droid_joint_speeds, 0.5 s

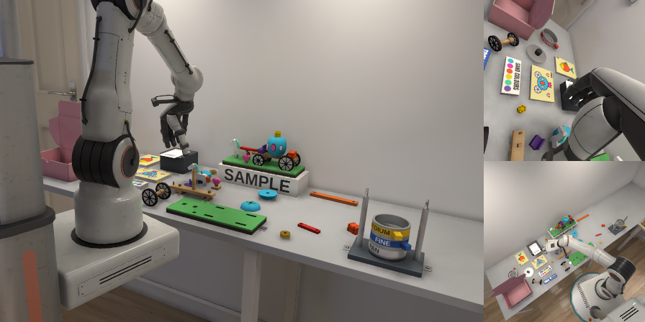R joints -23 6 119 35 36 -96, 527 285 158, 17 -6 -98, 31 95 -1, 116, tips 21 -2 177, 30 135 178, 5 135 179, -18 136 173, -39 135 152. Torso joints 462. Base. Camera -429 -768 532, 75 59 -28, 63 -78 5

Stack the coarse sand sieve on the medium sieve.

[-0.38, 0.34, -0.44, -0.15, 0.06, 0.15, 0.15, 0.000, 0.000, 0.000, 0.000, 0.000, 0.000, 0.000, 0.000, 0.000, 0.000, 0.000, 0.000, 0.000, 0.000, 0.000, 0.000, 0.000, 0.000, 0.000]
